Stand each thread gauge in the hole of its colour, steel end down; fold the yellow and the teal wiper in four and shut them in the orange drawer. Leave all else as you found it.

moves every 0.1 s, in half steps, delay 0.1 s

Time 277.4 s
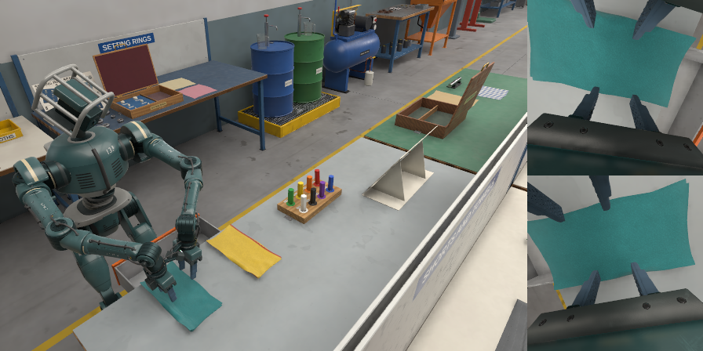C533 R412754460509599510574500433055e334690471 L425752482489599490426499567055e423688562

L514510486
L505504495
hold
hold
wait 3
L500498498
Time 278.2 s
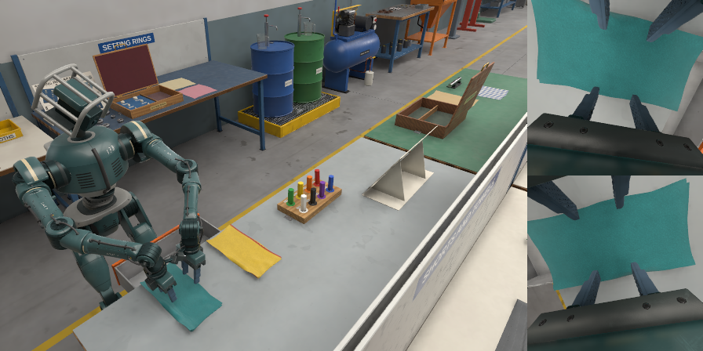C533 R412753460509599510574500433055e334690471 L428753479490599490426499567055e420689558

hold
hold
hold
R498512500 L498512500
R496524501 L498524500500498500500
R496530501 L496532501
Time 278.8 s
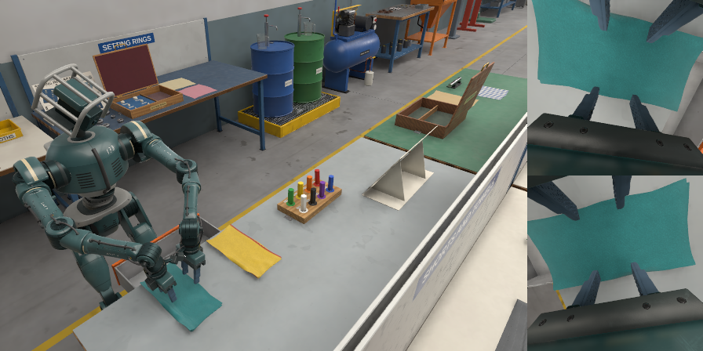C533 R411754460509599510574500433055e334690471 L428754479490599490426499567055e419689557

R496526499 L496528501
R496520501 L498522500500500498500
R498514500 L500514500
R502510500 L500510500
R502510500 L500508500
